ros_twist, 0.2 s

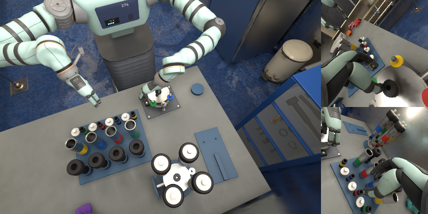R 501 -201 1002, -1 0 -100, 94 34 -1, 36, tips 13 15 105, 20 64 106, 5 63 106. L 510 10 895, 0 0 -100, -2 100 0, 42, tips 9 -11 104, 20 -66 106, 5 -65 105. Base. Camera 878 -63 1578, -40 13 -91, 35 94 -2

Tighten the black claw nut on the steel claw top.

right_twist: {linear: {x: -0.002, y: -0.003, z: 0.000}, angular: {x: 0.00, y: 0.00, z: 0.00}}
right_gripper: {position: 0.036}
right_thumb: {thumb_x: 0.000, thumb_y: 0.000, thumb_z: 0.000}
right_index: {index_x: 0.000, index_y: 0.000, index_z: 0.000}
right_middle: {middle_x: 0.000, middle_y: 0.000, middle_z: 0.000}
left_twist: {linear: {x: -0.075, y: 0.004, z: 0.001}, angular: {x: 0.00, y: 0.00, z: 0.00}}
left_gripper: {position: 0.037}
left_thumb: {thumb_x: 0.000, thumb_y: -0.008, thumb_z: 0.000}
left_index: {index_x: 0.000, index_y: 0.000, index_z: 0.000}
left_middle: {middle_x: 0.000, middle_y: 0.000, middle_z: 0.000}
cmd_vel: {linear: {x: 0.000, y: 0.000}, angular: {z: 0.00}}
